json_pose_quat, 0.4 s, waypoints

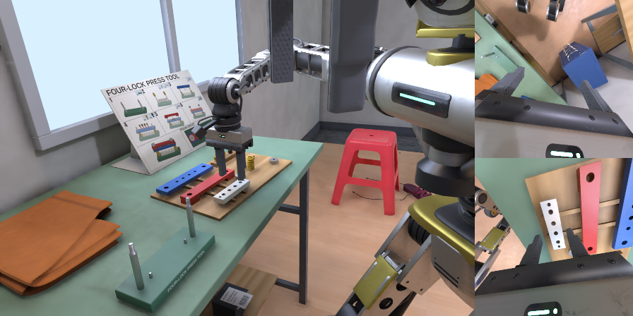R 349 -325 75, -1 0 -100, 69 -72 -1, 48. L 361 180 382, 0 0 -100, 0 100 0, 110. Base. Camera 462 421 424, -16 -91 -38, -98 20 -7
{"right": {"position": [0.349, -0.325, 0.075], "rotation": [0.003, -0.928, -0.374, 0.004], "gripper": 0.048}, "left": {"position": [0.361, 0.180, 0.382], "rotation": [0.000, 0.000, -1.000, 0.000], "gripper": 0.110}, "base": [0.000, 0.000, 0.000]}

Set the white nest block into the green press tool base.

{"right": {"position": [0.351, -0.326, 0.033], "rotation": [0.000, -0.928, -0.374, 0.000]}}
